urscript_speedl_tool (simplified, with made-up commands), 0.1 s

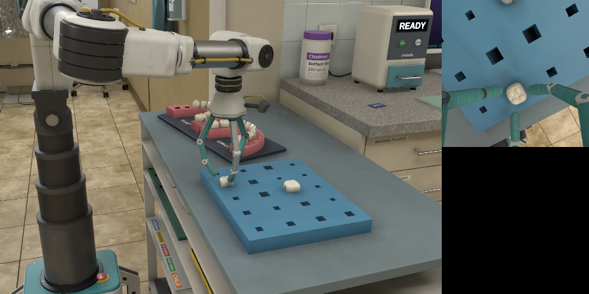R 20 462 995, 0 100 0, -66 0 -75, 43, tips 0 -28 199, 24 14 200, -24 14 200. Base. Camera 527, 1 37 93, 100 -2 0

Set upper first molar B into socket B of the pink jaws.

speedl(in_tool([0.000, 0.000, 0.024, 0.00, 0.00, 0.00]), a=5)
rq_move(207)
set_thumb([0.000, 0.011, 0.000])
set_index([-0.012, -0.011, 0.000])
set_middle([0.010, -0.005, 0.000])
set_base([0.000, 0.000, 0.00])
